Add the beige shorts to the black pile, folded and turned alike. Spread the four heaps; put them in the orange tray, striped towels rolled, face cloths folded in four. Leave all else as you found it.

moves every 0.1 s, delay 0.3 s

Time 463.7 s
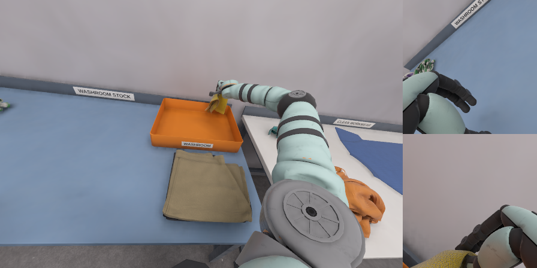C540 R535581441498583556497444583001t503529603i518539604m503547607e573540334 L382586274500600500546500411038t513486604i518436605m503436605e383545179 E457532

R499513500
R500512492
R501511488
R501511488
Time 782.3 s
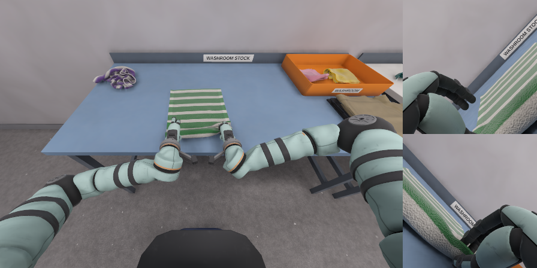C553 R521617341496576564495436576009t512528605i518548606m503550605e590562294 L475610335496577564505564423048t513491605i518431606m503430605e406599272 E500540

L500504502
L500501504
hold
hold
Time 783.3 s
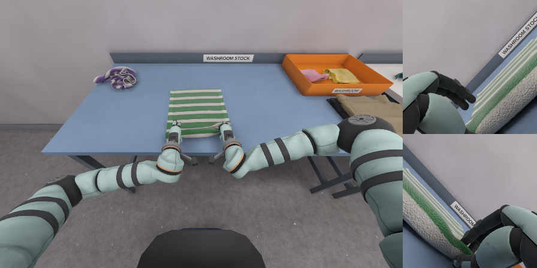C553 R521617341496576564495436576009t512528605i518548606m503550605e590563294 L475615337496577564505564423047t513490604i518431606m503430606e405599272 E500540

L500500499t500490500i500511500
L500500498t500490497i500508498m500504499
L500501499t502475491i499517494m500509497
Lt504466483i499522490m501513495
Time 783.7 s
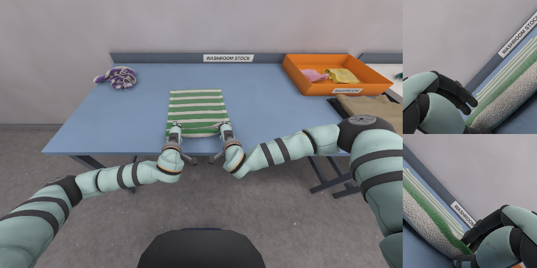C553 R521617341496576564495436576009t512528605i518548606m503550605e590562294 L475616337495577564505564424027t513480605i518440606m503441605e406599272 E500540

L500500499t503473486i499518492
Lt503478489i500516493m500508497
Lt503482492i502514495m500506498
Lt502486494i501512496m500505498
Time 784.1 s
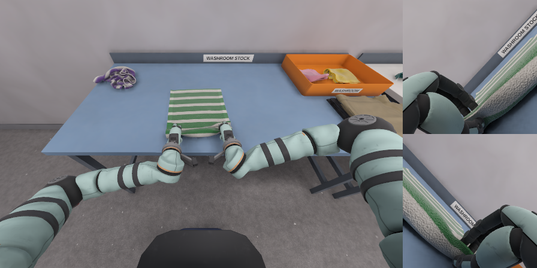C553 R521617341496576564495436576009t512528605i518548606m503550605e590562294 L475616337495577564505564424006t513468602i517450604m503449604e406599272 E500540

Lt501490497i500509498m500504499
Lt500496499i500506499m500502500
Lt500498500i500504499
Lt500498500i500504499m500502500
Lt500499500i500503500m500501500
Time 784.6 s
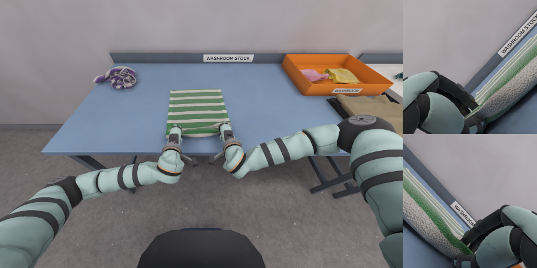C553 R521617341496576564495436576009t512528605i518548606m503550605e590562294 L475617337495577564505564424006t513469603i517449605m504450604e406599272 E500540

Lt500499500i500502500
Lt500499500
Lt500499500
Lt500499500i500501500
Lt500499500
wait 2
R500497499494500500500 L500497500494500499500
R500496499488500499500 L500496501488500499500m500501500
R500496498487500499500e500480503 L500495501487500499500
R500496498487500499500 L500495500487500499500e502494508
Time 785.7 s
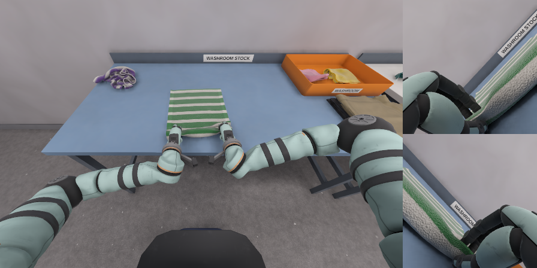C553 R521617341496576564495436576009t512528605i518548606m503550605e590562294 L475617337495577564505564424010t513472604i518450606m504450605e406599272 E500540

R500495498486500499500m500499500 L500495500487500499500
R500495499486500499500 L500495501486500499500
R500495500485500499500 L500496501485500499500
R500496501484500499500 L500496501484500499500
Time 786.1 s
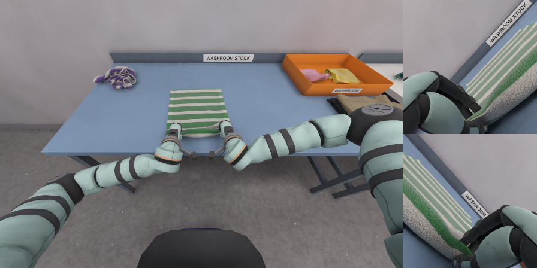C553 R521616340497586551494449586009t512527605i518548606m503549605e590555295 L475616337497586551506551414010t513473605i518450606m504450605e406598274 E500540

R500496501483500499500t501503499 L500495502484500499500
R500496501483500499500e494480502 L500496502484500499500e508491511
R500495502483500499500 L500496501483500499500
R500495502484500499500 L499496501484500499500
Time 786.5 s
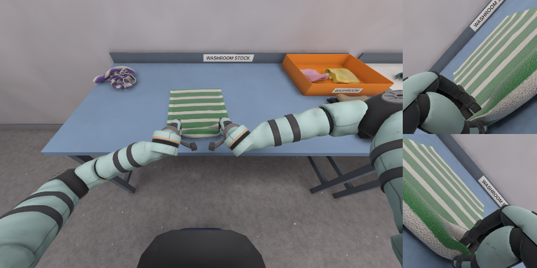C553 R521615340498596528493472596009t512527605i518548605m503549605e590547295 L475615337498596527507527404010t513473605i518450606m504450605e409597276 E500540

R500496502485500499500 L500496502485500499500
R500497503486500499500 L500497503485500499500
R500498503486500499500 L500497503486500499500
R499497503486500499500 L500497503486500499500
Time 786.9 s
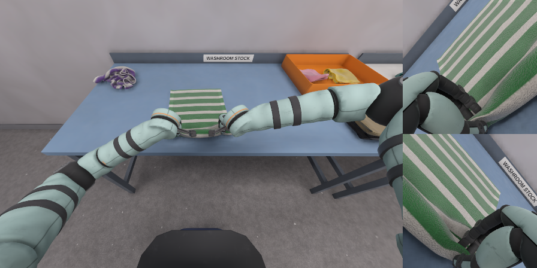C553 R521615340500600505493495600008t513528605i518548606m503549605e588539295 L475614337500600505507505400010t513473605i518450606m504450605e413594281 E500540

R499497503486500499500 L500497503486500499500
R500498502486500499500 L500497502487500499500
R500498502486500499500 L499497502487500499500
R500498503486500499500 L499498503486500499500
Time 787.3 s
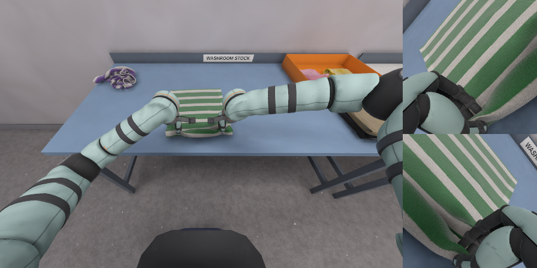C553 R521614341501598480493520598008t513528605i518548605m503549605e585537296 L475614338502598480507480402010t513472605i518450606m504450605e416589285 E500540

R500499503486500499500 L500498503486500499500
R500499503486500498500 L500499503486500499500
R500499504487500498500 L499500504487500499500
R500500504487500499500 L499499504487500499500
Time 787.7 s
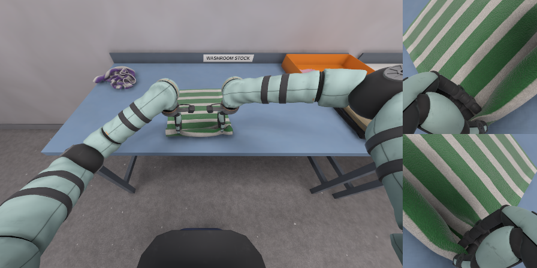C553 R521613342503591459493541591007t513529604i518548605m503549605e580538298 L475613339503591459506459409010t513472605i518450606m504450605e419584290 E500540

R500500504486501499500 L500499503486500499500
R500500504486500499500 L500500503486500499500
R499500503487500499500 L499500504487500500500
R499500502488500499500 L500500503488501500500
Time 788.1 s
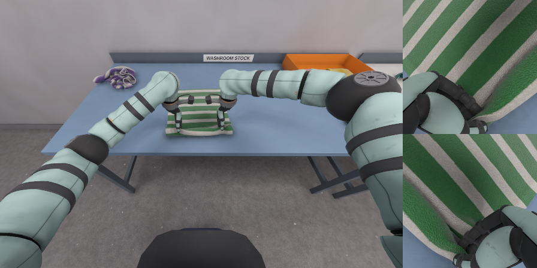C553 R521613343504580441494560580007t513529604i518547605m503549605e572542300 L475613340504580440505440420010t513472605i518450606m504451605e425579293 E500540

R500500500492500499500 L500499501493500499500
hold
hold
R501498498501500500500
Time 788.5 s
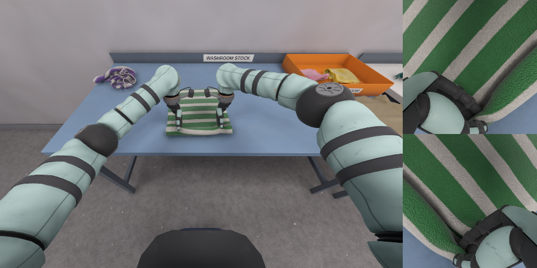C553 R520614345505566425495575566006t513529604i518547605m503549605e560549302 L475614342505565425504424435009t513472605i518450606m504451605e433573297 E500540

L500498498
hold
hold
R500498500502500500500t500499500i500501500m500501500 L500498499502500500500t499500500i500499500m500499500
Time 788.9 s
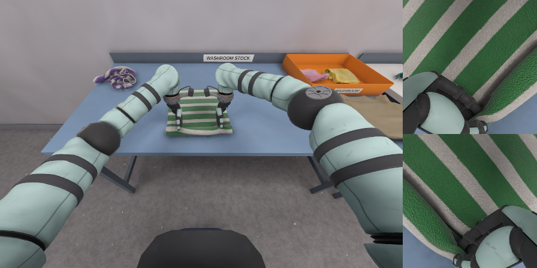C553 R521614345505564423496577564006t513529604i518547605m503549605e559550302 L475614342506564424504423436009t513472605i518450606m504451605e434573297 E500540

R500498502505500500500t500494501i500507501m500507501 L500498500504500501500t499505500i500494500m500494500
R500499502509500501500t500487500i500515500m500514500 L500498501508500501500t499512500i500487500m500487500
R501499502512500501500t500485500i500517500m500516500 L499499502512500501500t500513500i500486500m500485500
R501499502513500501500 L499499502514500501500i500489500m500489500
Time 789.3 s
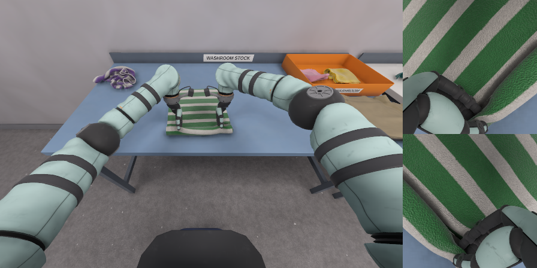C553 R520614346505566425496575566007t513529604i518547605m503549605e559550302 L475614342505566425504425434010t513473605i518450606m504450605e434573297 E500540

R500499503513500501500m500508500 L500498503514500501500e493513494
R499498504513500501500m500505500 L499498504513500500500
R500498504514500501500m500504500 L499499504513500500500
R500498504514500501500 L500498504513500501500
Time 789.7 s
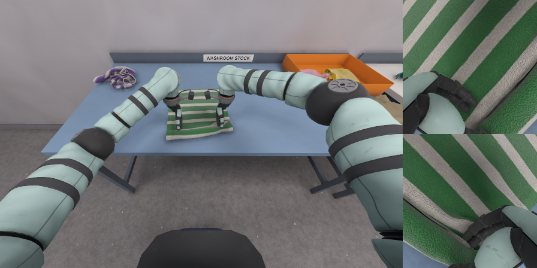C553 R520615348505578438495562578037t513515605i518564605m503563605e566546302 L475614345504579438506438422037t513485605i518436606m504435605e429576295 E500540

R500498504513500501500 L500498504513500501500
R500498504513500501500m500499500 L500498504514500501500
R500497504514500501500m500498500 L500497504514500501500
R499496504513500502500 L499497503512500501500
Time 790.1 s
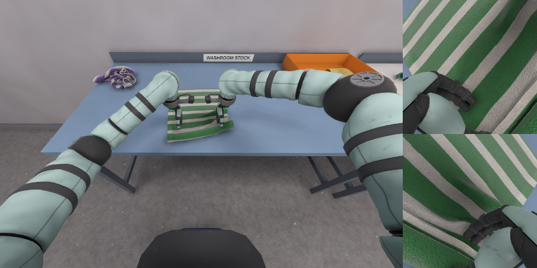C553 R520614351504590456494544589041t513513604i518565605m503567605e572542300 L474614348503589455506455411039t513486605i518434606m504434605e425581293 E500540

R499497503511500501500 L499497503511500501500
R500498503511500501500 L500497503511500501500
R500498504511500501500 L500498504511500501500
R500498504510500501500 L499498504511500501500
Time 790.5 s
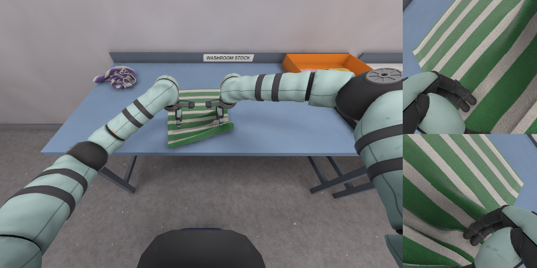C553 R520614354502597474493526596041t513513604i518565605m503566605e577540299 L474614351502597474507474404039t513486605i518434606m504434605e422584290 E500540

R500498505510500500500 L499499504510500500500
R500498504509500500500 L500498504509500500500
R500498503508500501500 L500498503508500501500
R500498501505500501500 L500498501505500500500
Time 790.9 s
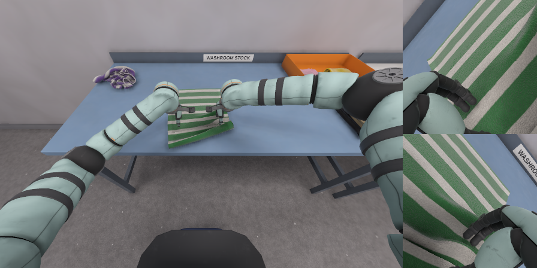C553 R520614356501600490493510599041t513513604i518565605m503566605e579539298 L474614353500600491507490401039t513486605i518434606m504434605e419586288 E500540

R500498499502500500500
hold
R500499499
Rt500501500i500499500 Lt500498500i500501500
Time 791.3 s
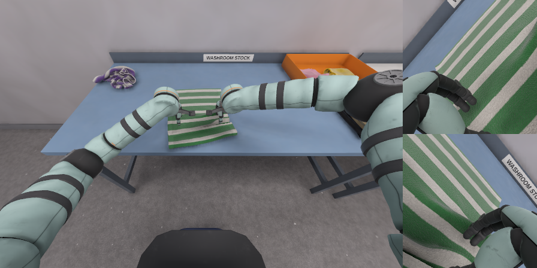C553 R520614358500600500493500600040t513513604i518565605m503566605e580540298 L474614355500600500507500400039t513486605i518434606m504434605e418588287 E500540

R501493495503499500500t500503500i500498500 L501492494503499501500i500502500m500502500
R501483490508497501500t501511499i500493499m500497500 L502483486508497501500
R503482485510496501500t500503500i500498500m500499500 L504483479510496501500
R504490482510496501500t501511498i500493499m500496499 L506490475510495502500
R505496482510495501500t499496500i500502500m500499500 L506496474510495502500
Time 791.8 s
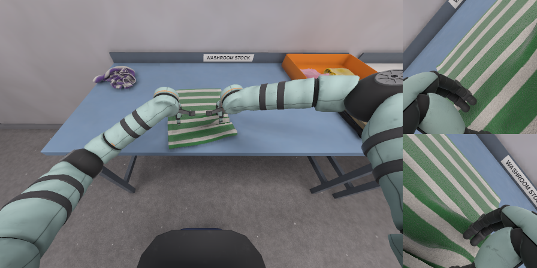C553 R520613358500600502492498600039t513513605i518565605m503566605e581540298 L474613354500600502507502400038t513485605i518435606m504435605e418588286 E500540

R505498482509495502500e516504493 L506497475509496502500
R505498482509496502500 L506497474509496501500
R505497481510496501500 L506497473509495501500
R504499482508496501500 L505499474508495502500
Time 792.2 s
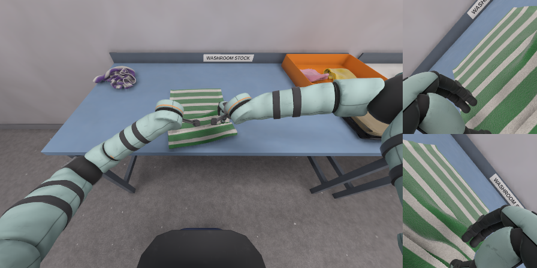C553 R521608352498598518486482597027t513522604i518559605m503563604e589539295 L476608345497598518514518403036t513484605i518436606m504436605e417593283 E500540

R504501484506496501500 L505502476506496502500
R504503485504496501500 L504503478505497501500e508513489
R504504485504497501500 L503504478504496501500e507513489
R503502489503498501500 L503502484503497501500
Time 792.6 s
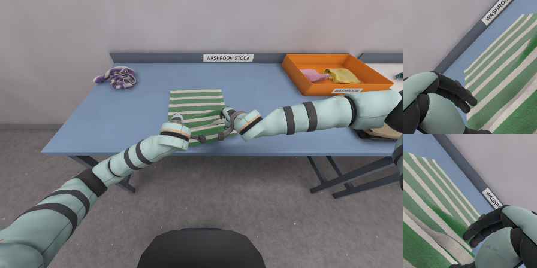C553 R523608344494595531480469593035t512516604i518563605m503563605e596542291 L478607335494595531520531407035t513484605i518436606m504436605e420601277 E500540

R501500495 L501500493
L500499498
hold
hold
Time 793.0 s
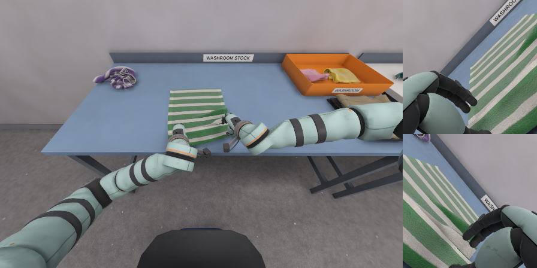C553 R525609339491593536476463590035t512515604i518563605m503563605e601545289 L480609326491593536524538410035t513484605i518436606m504436605e423607272 E500540

R500501497 L499501499
R500505495 L500506498
R500508495 L500509498
R500509495 L500509498
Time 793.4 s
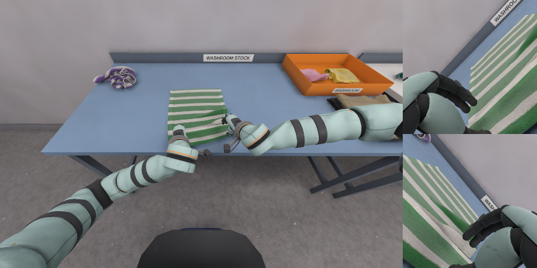C553 R525609339491593536476463590035t512515604i518563605m503563605e601545289 L480609326491593536524538410035t513484605i518436606m504436605e423608272 E500540

R500510496e497506502 L499509498
R499512498 L499511498
R499509499 L499509499
hold
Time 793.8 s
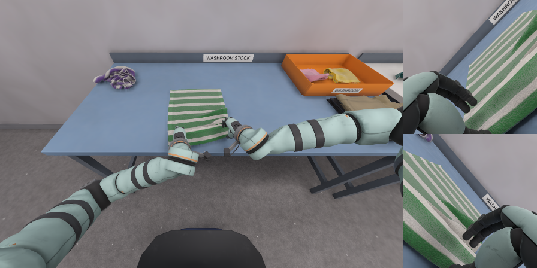C553 R525613337491593536476463590035t512515604i518563605m503563605e601548289 L480613326490593536524538411035t513484605i518436606m504436605e422608271 E500540

hold
Lt500501500
Rt500499501 Lt500501500i500501500
Rt500504500i500496500m500496500 L500499500t500496500i500506500m500505500
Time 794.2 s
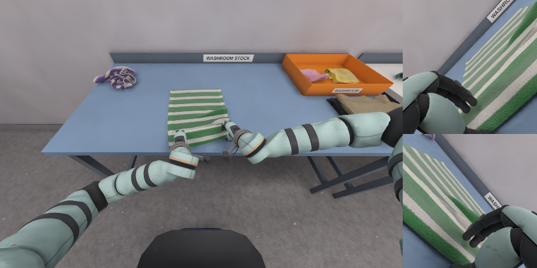C553 R525617337491593536476463590034t512516604i518563605m503563605e600550289 L480617326490593536524538410035t513484605i518436606m504436605e420608271 E500540

R500500500 L500500500
R500501500t500504500m500496500 L500500500t500495500i500506500m500505500
Rt500503500i500496500m500496500 L500500500t500496500i500506500m500505500
R499500500t500502500m500496500 Lt500496500i500506500m500505500
R499501500t500502500i500496500m500496500 L500500499t500496500i500506500m500505500
Rt500502500i500496500m500496500 Lt500496500i500506500m500505500
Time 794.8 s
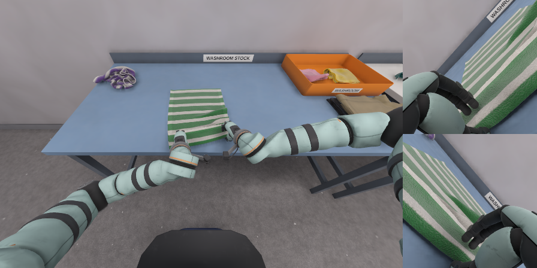C553 R525617337491593536476463590026t513521604i518559605m503559605e600551289 L480617326491593536524537410026t513480605i518442606m504441605e420608271 E500540

Rm500496501 L499500500t500496500i500506500m500505500
R500500500t500502501i500496500m500496500 Lt500496500i500507500m500505500
Ri500496500m500495500 Lt500496500i500507500m500505500
Rt500502501m500494500 L500499499t500495500i500507499m500505500
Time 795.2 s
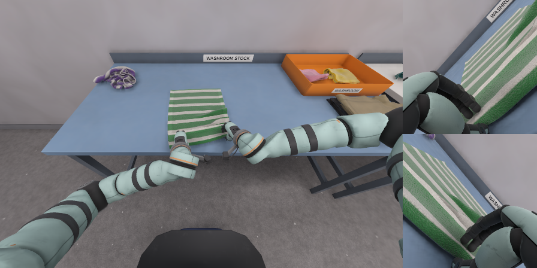C553 R525618337491593536476463590019t513524604i518555605m503555605e600551290 L480618326491593536524538410015t513476605i518449606m504447605e420608271 E500540

Rt500503500i500496500m500495500 Lt500495500i500508498m500505500
Rt500504500i500496500m500495500 Lt500494500i500508498m500506500
Rt500504500i500496500m500494499 Lt500497499m500506499
Rt500504500i500495500m500494499 Li499502499m500506499
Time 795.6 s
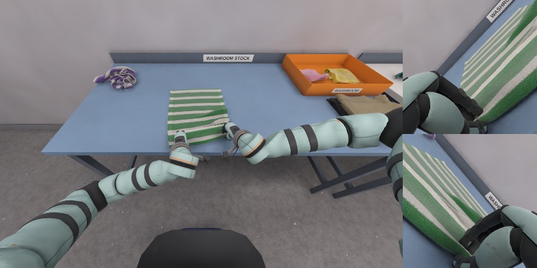C553 R525618337491593536476463590011t513527604i518551605m503550605e600551290 L480618326491593536524538410007t513473605i518454606m504452606e420608271 E500540

Rt500505500i500495500m500493499 Lt500492498i498504499m500504499
Rt500501500i500494500 Lt502476492i497514494m500507496
Ri500493499m500498499 Lt504464482i497523488m501511493
Ri500492498 Lt506459475i496528483m501513491
